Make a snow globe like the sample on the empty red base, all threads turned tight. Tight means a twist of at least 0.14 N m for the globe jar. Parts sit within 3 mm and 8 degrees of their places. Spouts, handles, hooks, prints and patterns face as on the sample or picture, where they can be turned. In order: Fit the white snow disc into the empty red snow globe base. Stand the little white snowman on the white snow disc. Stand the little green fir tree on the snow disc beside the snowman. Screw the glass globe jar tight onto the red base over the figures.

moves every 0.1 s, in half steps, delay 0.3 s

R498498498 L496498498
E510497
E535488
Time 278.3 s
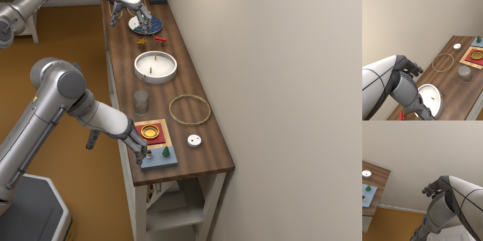C548 R472672383500600500599500484104t509490633i525612635m507613635r489613631e407657318 L466684527500600500401500516104t509510633i525388635m506387635r489387631e392677591

E568477
E597467
E611462
E606464
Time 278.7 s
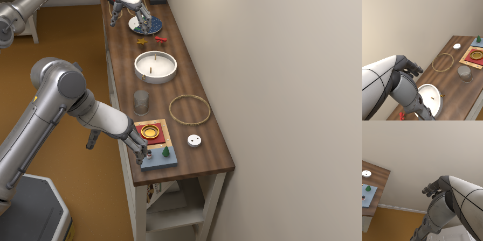C548 R472672383500600500599500484104t509490633i525612635m507613635r489613631e407657318 L466684527500600500401500516104t509510633i525388635m506387635r489387631e392677591

E581472
L498498499
hold
hold
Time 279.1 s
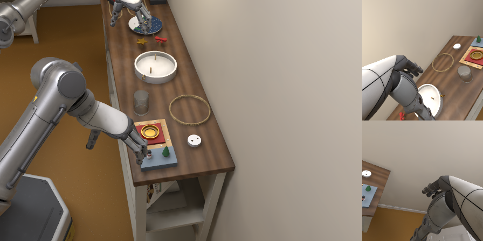C548 R472672383500600500599500484104t509490633i525612635m507613635r489613631e407657318 L466684527500600500401500516104t509510633i525388635m506387635r489387631e392677591

hold
hold
hold
hold
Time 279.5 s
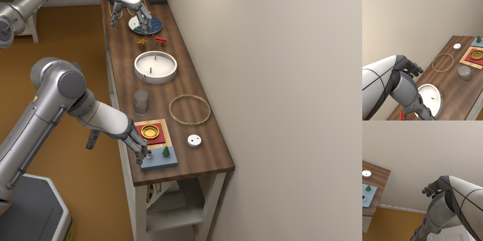C548 R472672383500600500599500484104t509490633i525612635m507613635r489613631e407657318 L467684527500600500401500516104t509510633i525388635m506387635r489387631e392677591

hold
Lr500505501
Lr499529498
Li501500500r499563474
Lr501563447
Lr504536446
Lr503510468
Lr499501487
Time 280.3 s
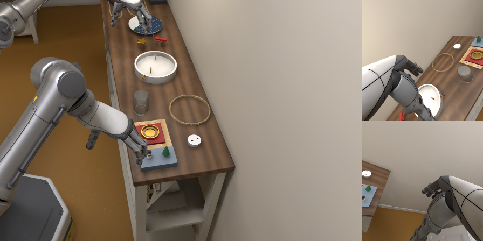C548 R472672383500600500599500484104t509490633i525612635m507613635r489613631e407657318 L467684527500600500401500516104t509510633i526388635m506387635r487448608e392677591

Lr500501495
R492504493 L502500492t501495501i500503501m500503500
R484514479500496500500 L517506475t501492501i500507501m500506500
R478524463500490500500 L531516456t502490500i500510500m500509500
